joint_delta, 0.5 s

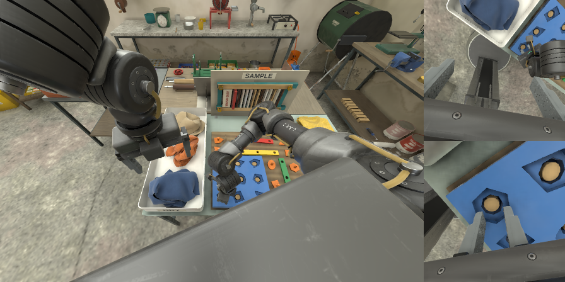R joints 64 19 -118 121 -70 -40 -38, 273 -155 65, 0 0 -100, 76 -65 0, 28. L joints 125 4 -87 128 -70 30 -139, 317 19 480, 0 0 -100, 0 -100 0, 110. Torso joints 903. Camera 118 -28 789, 54 -22 -81, -38 -93 0

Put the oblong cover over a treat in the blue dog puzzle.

R498729481586585450333500 L501502501502500501501500
